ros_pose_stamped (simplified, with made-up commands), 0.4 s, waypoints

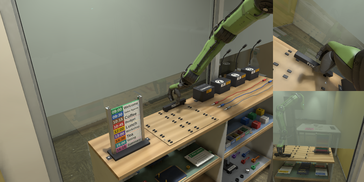R 31 -687 51, 0 -7 -100, -1 -100 7, 28, tips 15 26 124, 24 68 125, 6 68 125, -10 40 66. Base. Camera 913 247 698, -50 -76 -41, -82 57 -7
pose: {position: {x: 0.0306, y: -0.6873, z: 0.0509}, orientation: {x: 0.999, y: -0.007, z: 0.001, w: 0.035}}
gripper: {position: 0.0275}
thumb: {thumb_x: 0.0148, thumb_y: 0.0257, thumb_z: 0.1243}
index: {index_x: 0.0239, index_y: 0.0682, index_z: 0.1254}
middle: {middle_x: 0.0062, middle_y: 0.0683, middle_z: 0.1250}
ring: {ring_x: -0.0099, ring_y: 0.0401, ring_z: 0.0660}
base: {forward: 0.0000, left: 0.0000, turn_left: 0.000}

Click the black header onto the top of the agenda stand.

pose: {position: {x: 0.0306, y: -0.6874, z: 0.0323}, orientation: {x: 0.999, y: -0.008, z: 0.000, w: 0.034}}
gripper: {position: 0.0278}
thumb: {thumb_x: 0.0149, thumb_y: 0.0255, thumb_z: 0.1244}
index: {index_x: 0.0238, index_y: 0.0687, index_z: 0.1254}
middle: {middle_x: 0.0062, middle_y: 0.0684, middle_z: 0.1250}
ring: {ring_x: -0.0099, ring_y: 0.0402, ring_z: 0.0659}
